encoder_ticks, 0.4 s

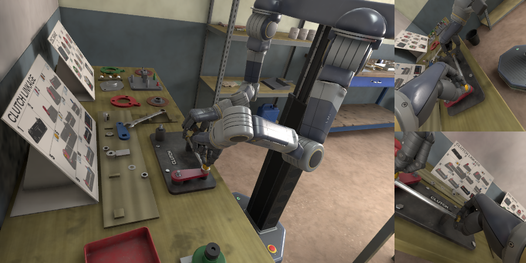R joints -13 -6 -36 101 -58 -57 64, 432 0 45, 46 0 -89, 89 -2 46, 6, tips 15 30 124, 16 58 125, 6 44 72, -10 40 64, -21 39 58. L joints 34 28 -27 87 54 -109 -81, 434 184 71, 1 -2 -100, 2 100 -2, 0, tips 15 -41 123, 24 -55 126, 6 -53 122, -10 -41 60, -22 -41 54. Torso joints 659. Base. Camera 743 694 527, -38 -77 -51, -92 36 15
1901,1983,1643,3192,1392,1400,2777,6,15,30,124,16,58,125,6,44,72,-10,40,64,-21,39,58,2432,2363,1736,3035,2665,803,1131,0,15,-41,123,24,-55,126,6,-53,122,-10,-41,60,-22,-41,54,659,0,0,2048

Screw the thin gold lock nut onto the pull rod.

1917,2117,1656,3212,1703,1198,2591,0,16,51,117,19,40,117,6,44,67,-10,40,59,-20,40,55,2432,2360,1734,3023,2659,810,1123,0,16,-44,122,23,-51,124,6,-56,125,-10,-41,60,-21,-41,54,659,0,0,2048
